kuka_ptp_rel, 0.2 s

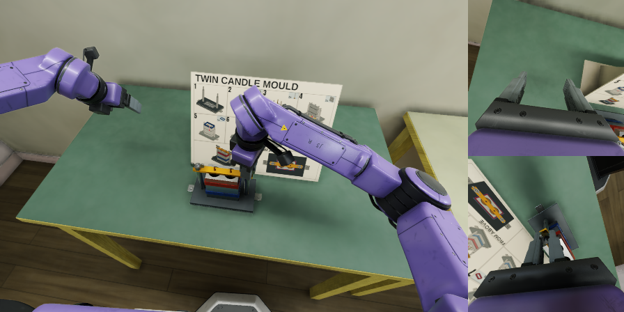R joints 67 19 113 101 18 139 136, 448 -14 991, 0 0 -100, -91 42 0, 16. L joints 140 58 32 102 80 53 20, 606 349 1055, 53 -3 -85, -6 -100 0, 74. Torso joints 787. Base. Camera 123 4 1494, 59 4 -80, 6 -100 0

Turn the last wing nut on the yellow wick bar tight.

R: PTP_REL {A1 -0.21, A2 -0.08, A3 0.22, A4 0.04, A5 -0.48, A6 0.37, A7 1.55}
R: GRIP(0.0)
